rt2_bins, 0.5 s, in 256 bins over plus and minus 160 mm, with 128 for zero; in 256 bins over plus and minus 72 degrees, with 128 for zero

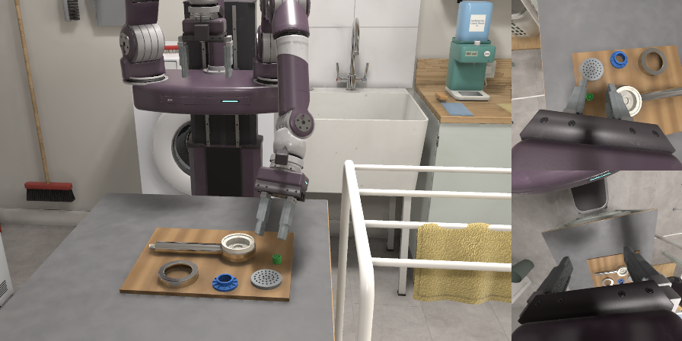R 285 40 336, 0 0 -100, 0 100 0, 94. L 602 222 84, 56 -17 -81, -28 -96 1, 36. Base. Camera 1508 302 574, -92 -11 -37, -11 99 -1

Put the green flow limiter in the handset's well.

0 128 128 128 128 128 128 0 129 128 127 128 128 128 157 128 128 128
